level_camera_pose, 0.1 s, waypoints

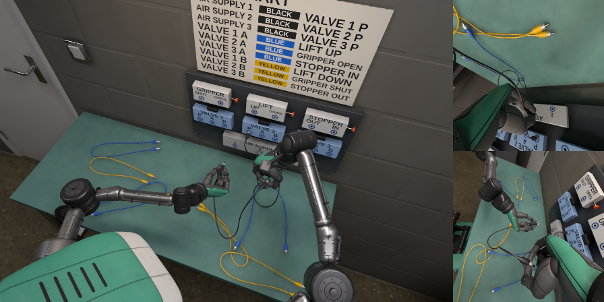R 115 812 474, 11 95 -30, -64 30 71, 1, tips 17 35 106, 19 57 107, 6 45 63, -10 43 56, -22 42 51. L -27 937 609, 33 0 94, -55 -81 19, 3, tips 15 -37 124, 24 -53 125, 6 -58 126, -10 -43 56, -22 -42 51. Base. Camera 1104, -1 80 59, 100 1 0
R529703369511595470436530571001t500500500i500500500m500500500r500500500l500500500 L493734402533500594445419519003t500500500i500500500m500500500r500500500l500500500 B500500500

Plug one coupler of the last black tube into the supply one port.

R529703369511595470437530571001t501508496i502493497l501500500 L498747417533500594444419519000t501490497i498504499m500507497l501501501
